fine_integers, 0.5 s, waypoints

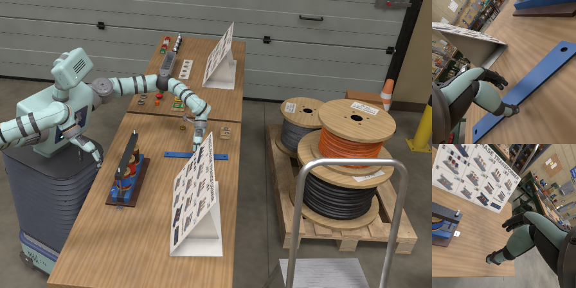R 503 -259 1082, 0 0 -100, 100 0 0, 66, tips 12 0 105, 18 79 106, 3 79 105. L 626 285 847, 0 0 -100, -48 87 0, 48, tips 13 -9 105, 20 -69 106, 5 -69 105. Base. Camera 1469 -1170 2085, -37 73 -58, 87 49 6
50286,-25926,108244,22227,22186,24,6596,1235,4,10480,1778,7856,10571,287,7865,10537,62599,28474,84692,7858,-30403,-49,4761,1279,-908,10465,1993,-6909,10567,495,-6949,10512,0,0,0

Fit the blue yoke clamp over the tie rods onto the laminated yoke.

50309,-25942,108231,22225,22184,25,6566,1246,87,10481,1769,7803,10566,291,7884,10538,62527,28588,83089,7862,-30414,-61,4772,1277,-939,10464,1993,-6928,10567,475,-6939,10509,-12,22,3
